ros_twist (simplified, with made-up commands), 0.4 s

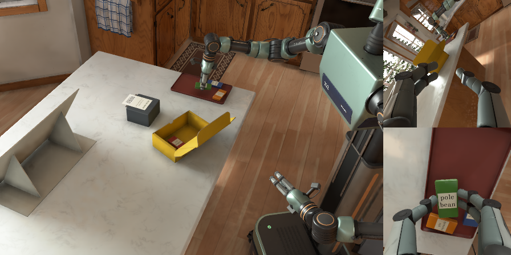R 489 -516 970, 11 -3 -99, -29 -96 0, 36, tips 0 -26 145, 12 27 146, -12 27 146. L 383 214 1088, 19 -96 -22, -63 5 -77, 34, tips 0 26 145, 12 -25 147, -12 -25 146. Base. Camera 863 970 2073, -16 -72 -67, -98 18 4

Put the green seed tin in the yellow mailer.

right_twist: {linear: {x: 0.123, y: 0.160, z: 0.095}, angular: {x: -0.07, y: -0.23, z: -0.39}}
right_gripper: {position: 0.021}
right_thumb: {thumb_x: 0.000, thumb_y: -0.006, thumb_z: 0.004}
right_index: {index_x: 0.000, index_y: 0.005, index_z: 0.003}
right_middle: {middle_x: 0.000, middle_y: 0.005, middle_z: 0.003}
left_twist: {linear: {x: 0.001, y: 0.001, z: 0.000}, angular: {x: 0.00, y: 0.00, z: 0.00}}
left_gripper: {position: 0.034}
left_thumb: {thumb_x: 0.000, thumb_y: 0.000, thumb_z: 0.000}
left_index: {index_x: 0.000, index_y: 0.000, index_z: 0.000}
left_middle: {middle_x: 0.000, middle_y: 0.000, middle_z: 0.000}
cmd_vel: {linear: {x: 0.000, y: 0.000}, angular: {z: 0.000}}
